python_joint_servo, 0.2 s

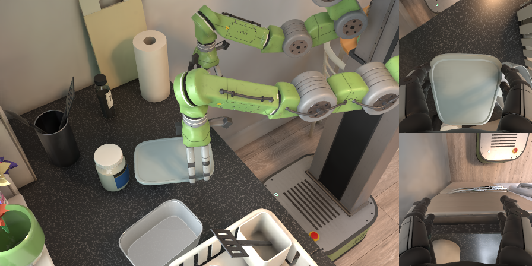R joints 28 -37 91 60 118 150 0, 389 -365 26, 0 0 -100, 0 100 0, 126, tips 18 -74 147, 18 74 147, -18 74 147, -18 -74 147. L joints -22 60 21 33 117 151 21, 648 -29 152, -1 0 -100, 46 89 0, 126, tips 19 72 146, 18 -71 146, -18 -78 143, -18 78 143. Torso joints 706. Camera 1007 531 1056, -35 -53 -77, -83 55 0
right.servo_j([0.497, -0.651, 1.590, 1.046, 2.060, 2.623, -0.009])
right.gripper.move(0.126)
right.move_thumb(0.018, -0.074, 0.147)
right.move_index(0.018, 0.074, 0.147)
right.move_middle(-0.018, 0.074, 0.147)
right.move_ring(-0.018, -0.074, 0.147)
left.servo_j([-0.378, 1.043, 0.366, 0.573, 2.048, 2.638, 0.375])
left.gripper.move(0.126)
left.move_thumb(0.019, 0.072, 0.146)
left.move_index(0.018, -0.071, 0.146)
left.move_middle(-0.018, -0.078, 0.143)
left.move_ring(-0.018, 0.078, 0.143)
torso.move(0.706)

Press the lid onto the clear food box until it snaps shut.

left.servo_j([-0.333, 1.076, 0.290, 0.619, 2.056, 2.626, 0.549])
left.gripper.move(0.112)
left.move_thumb(0.019, 0.066, 0.147)
left.move_index(0.018, -0.058, 0.149)
left.move_middle(-0.018, -0.058, 0.149)
left.move_ring(-0.018, 0.055, 0.150)
